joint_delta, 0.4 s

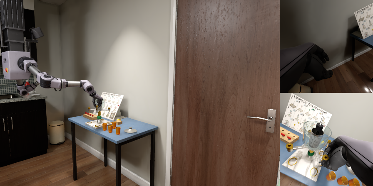R joints 3 64 75 86 -52 -16, 467 -637 214, 3 21 -98, 100 -4 3, 14, tips 15 32 124, 22 62 125, 5 61 125, -12 43 56, -28 40 50. L joints 9 24 122 33 -87 18, 500 302 278, 1 -23 -97, -100 4 -3, 33, tips 15 -23 124, 23 -71 125, 5 -71 125, -11 -40 66, -27 -38 59. Torso joints 618. Base. Camera -449 -2038 557, 73 68 -13, 68 -73 1

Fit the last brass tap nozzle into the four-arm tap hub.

R501487493491508489486t501514496i499493498m500493497r500500500l500500500 Lt500500500i500500500m500500500r500500500l500500500 B500500500
